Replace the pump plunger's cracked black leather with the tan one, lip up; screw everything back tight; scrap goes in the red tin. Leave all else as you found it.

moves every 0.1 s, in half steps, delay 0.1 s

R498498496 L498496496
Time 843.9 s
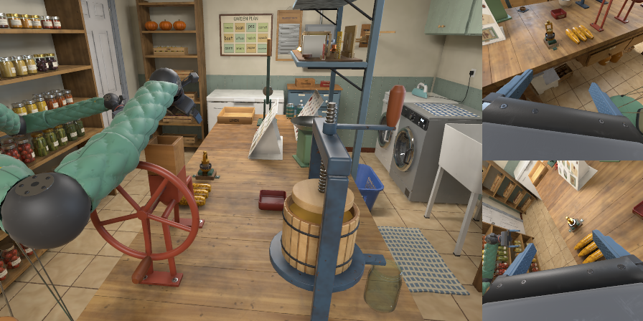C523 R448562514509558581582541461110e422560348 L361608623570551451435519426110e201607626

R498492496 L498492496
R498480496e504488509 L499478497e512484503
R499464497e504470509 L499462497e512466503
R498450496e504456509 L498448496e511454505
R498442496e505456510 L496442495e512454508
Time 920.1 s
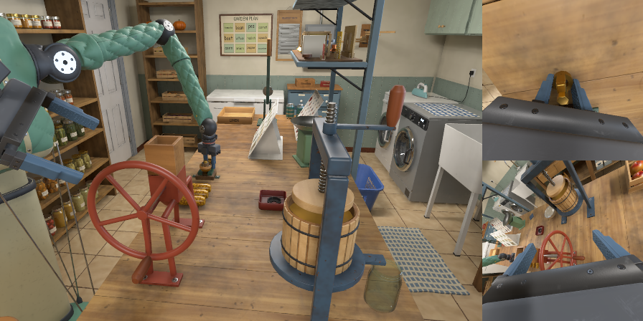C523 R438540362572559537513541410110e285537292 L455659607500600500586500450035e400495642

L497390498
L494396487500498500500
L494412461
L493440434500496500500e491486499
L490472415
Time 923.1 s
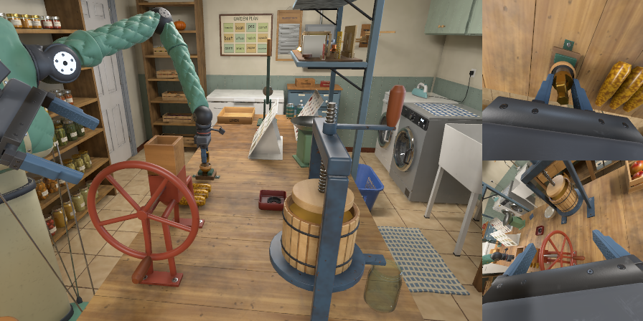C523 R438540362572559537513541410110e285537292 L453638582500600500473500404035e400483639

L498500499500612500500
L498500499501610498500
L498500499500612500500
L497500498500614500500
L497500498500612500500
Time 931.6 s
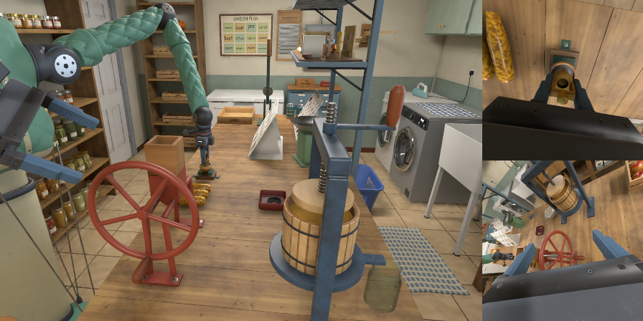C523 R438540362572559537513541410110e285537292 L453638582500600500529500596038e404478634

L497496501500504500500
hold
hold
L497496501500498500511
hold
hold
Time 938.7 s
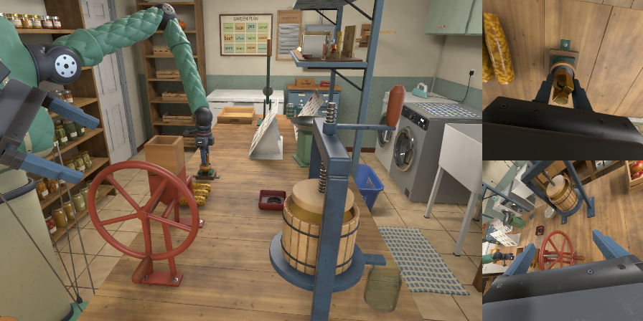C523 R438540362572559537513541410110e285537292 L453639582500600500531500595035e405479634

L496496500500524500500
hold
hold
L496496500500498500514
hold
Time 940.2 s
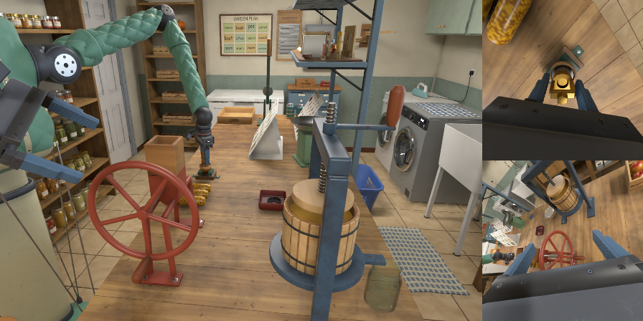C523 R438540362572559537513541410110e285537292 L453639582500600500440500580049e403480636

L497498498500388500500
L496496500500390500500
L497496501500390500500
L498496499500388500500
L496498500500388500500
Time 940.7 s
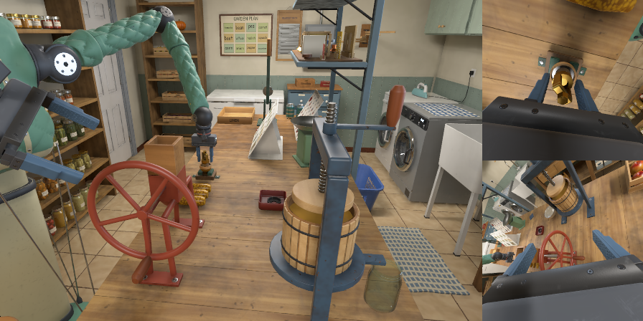C523 R438540362572559537513541410110e285537292 L453639582500600500401500488049e401482638

L496498500500390500500
L498496499501388498500
L498496499501386498500
L497496501500390500500
L497496501500388500500
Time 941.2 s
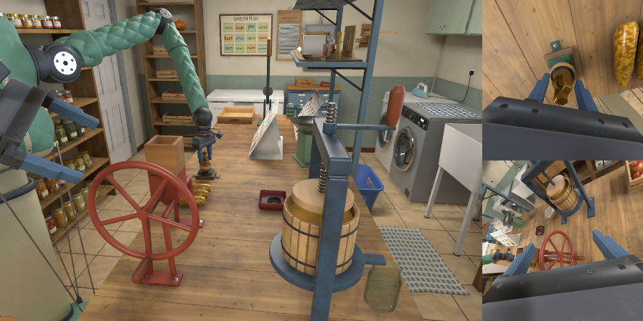C523 R438540362572559537513541410110e285537292 L453639582500600500458500409049e399484639

L497496501500386500500
L496498500500390500500
L498496499500388500500
L498496499500388500500
L496496500500390500500
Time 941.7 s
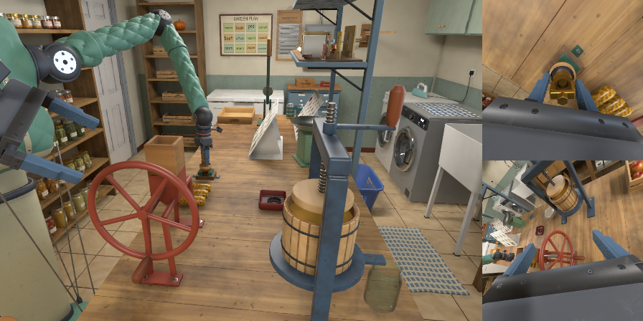C523 R438540362572559537513541410110e285537292 L453639582500600500549500413049e398485641

L496498500500390500500
L496498500500386500500
L498498499500386500500
L498496499500394500500
L497496501500422500500
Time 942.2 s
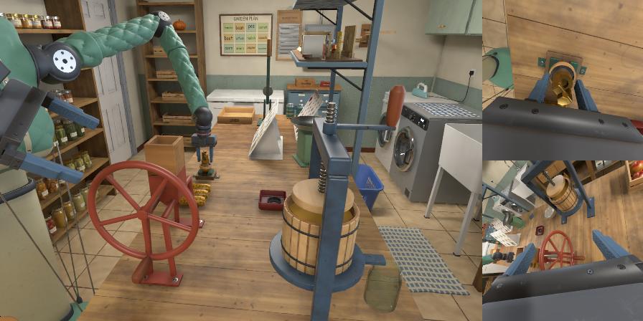C523 R438540362572559537513541410110e285537292 L453639582500600499600500497049e397486642

L496496500500452500500
L496496500500478500500
hold
hold
L498498499501500498460
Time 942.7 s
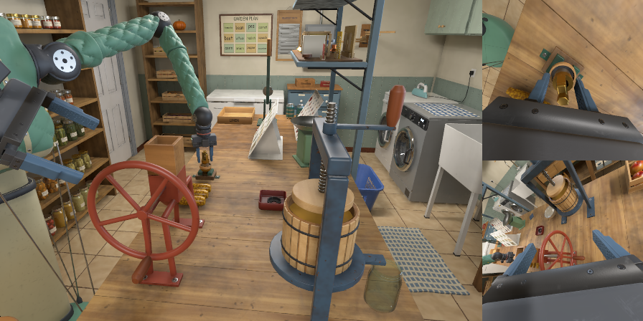C523 R438540362572559537513541410110e285537292 L453639582500600499596500528049e397487642

L498498499501500498460
L498496499500500500460
L497496501500500500465
L497496501500502500500
L497498501500514500500
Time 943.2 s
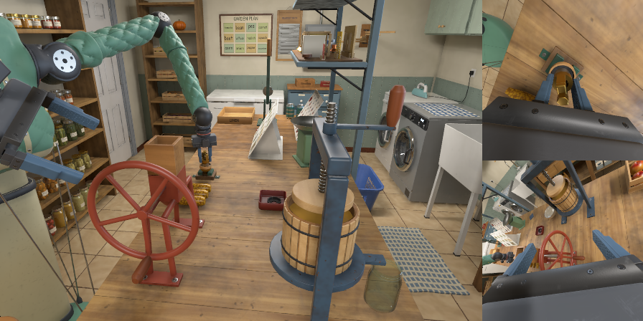C523 R438540362572559537513541410110e285537292 L453639582500600500596500528035e397487642

L497498501500532500500
L497498501500562500500
L497498501500590500500
L496498500500606500500
L496498500502606501500
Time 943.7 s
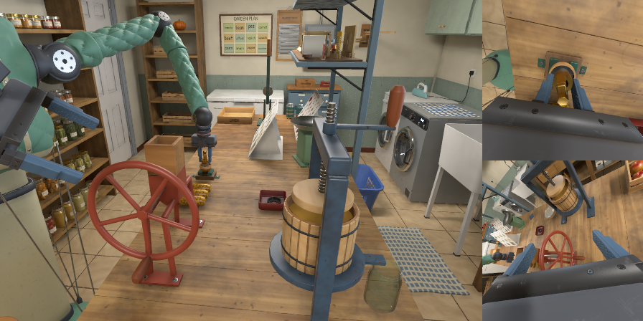C523 R438540362572559537513541410110e285537292 L453639582500600500597500474035e397487642

L496498500502606501500
L496498500500610500500
L496498500500608500500
L497498501501608498500
L497498501501606498500
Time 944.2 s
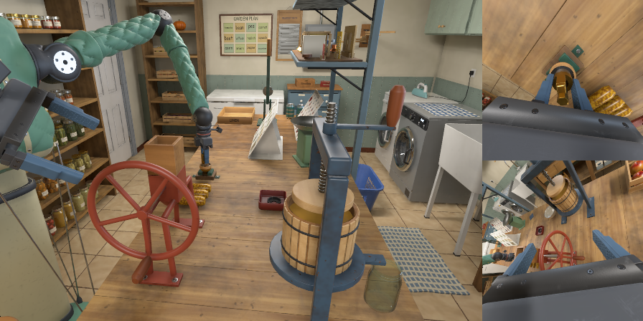C523 R438540362572559537513541410110e285537292 L453639582500600499521499402035e399485640

L497498501501606498500
L497498501501610498500
L497498501501610498500
L497498501501606498500
L497498501501606498500
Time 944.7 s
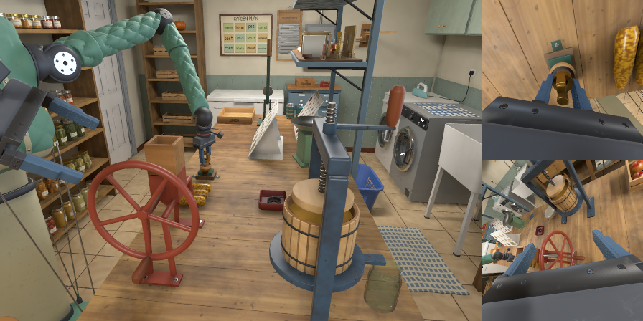C523 R438540362572559537513541410110e285537292 L453639582500600500437500422035e400484639

L497498501501608498500
L497498501501608498500
L497496501501606498500
L497496501501608498500
L497496501501608498500
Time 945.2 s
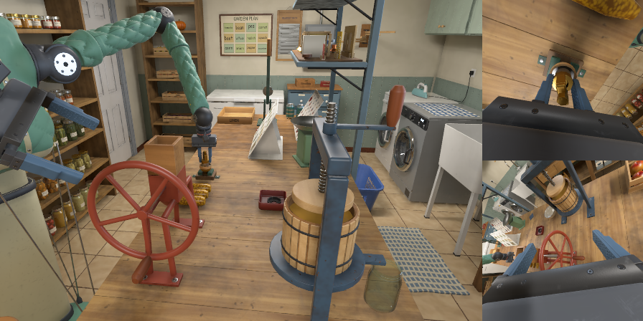C523 R438540362572559537513541410110e285537292 L453639582500600500400500510035e402482638

L497496501500610500500
L497496501500606500500
L497496501500608500500e513502491
L497496501500608500500
L498496499500606500500
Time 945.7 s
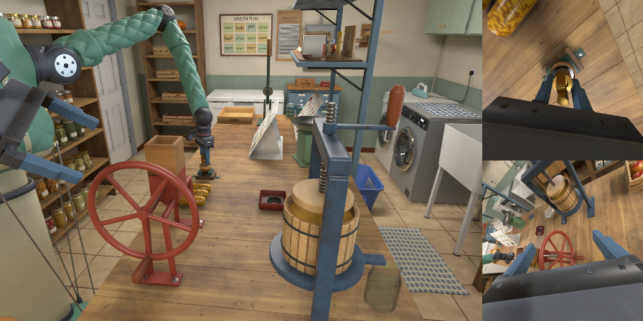C523 R438540362572559537513541410110e285537292 L453639582500600500464500593035e404480635

L497496501500608500500
L497496501500600500500
L497496501500564500500
L498496499500524500500
hold
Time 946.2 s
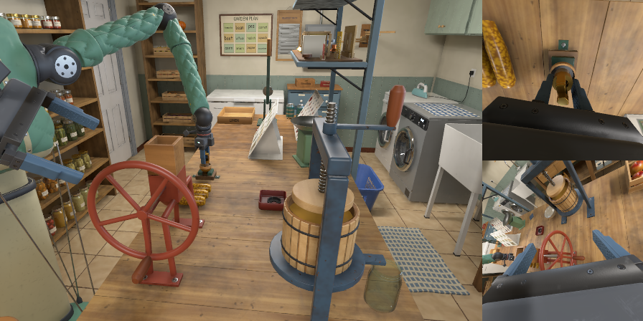C523 R438540362572559537513541410110e285537292 L453639582500600500531500595035e405479634

hold
L497496501500498500514
hold
hold
hold
L497496498500492500500
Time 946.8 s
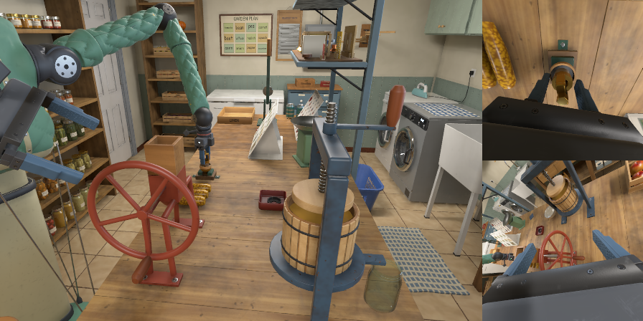C523 R438540362572559537513541410110e285537292 L453639582500600500531500595049e405479634

L497496498500454500500
L497496498498414499500
L497496501501394498500
L497496501500386500500
L496498500500386500500
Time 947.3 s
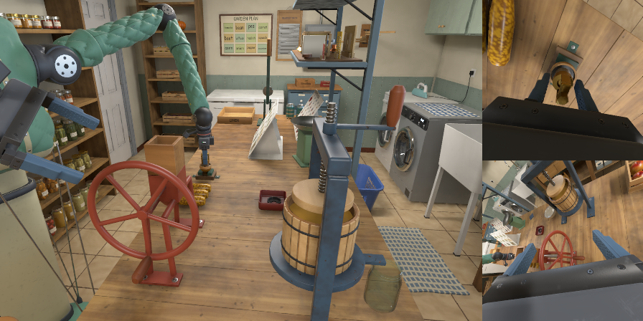C523 R438540362572559537513541410110e285537292 L453639582500600500469500595049e404480635

L496498500500388500500
L496496500500388500500
L498496499500388500500
L498496499500386500500
L497498501501386498500
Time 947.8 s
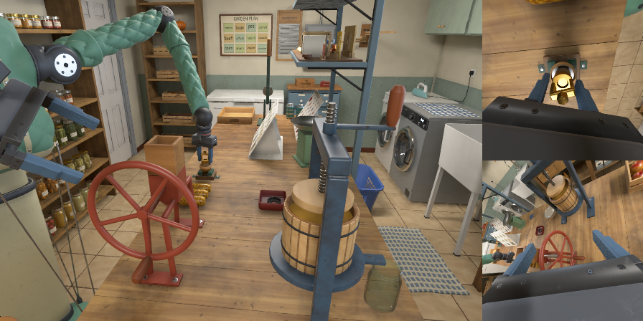C523 R438540362572559537513541410110e285537292 L453639582500600500402500522049e402482637

L496496500501386498500
L496496500500388500500
L498496499500390500500
L498498499500388500500
L497498501501388498500
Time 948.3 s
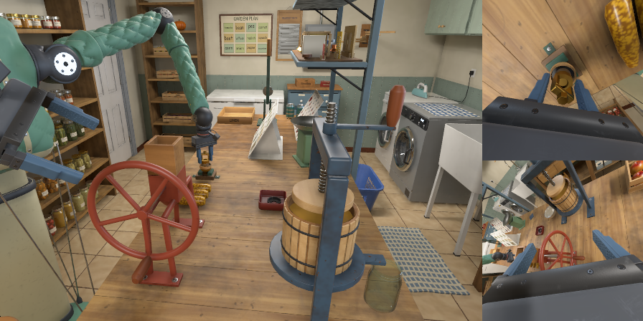C523 R438540362572559537513541410110e285537292 L453639582500600500432500427049e400484639

L497496501501386498500
L496496500500388500500
L496496500500386500500
L497496501500390500500
L498496499501388498500
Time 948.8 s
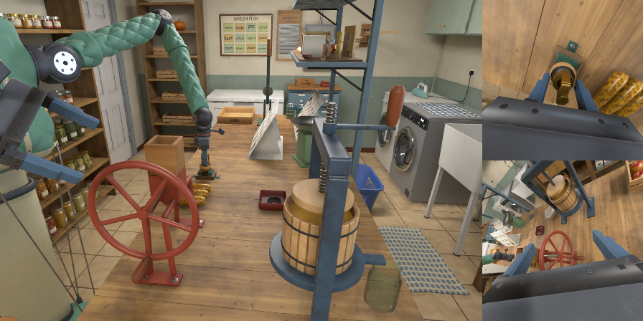C523 R438540362572559537513541410110e285537292 L453639582500600500519500402049e399485640

L498498499501388498500
L497498498500386500500
L496496500500390500500
L496496500500392500500
L497496501500418500500
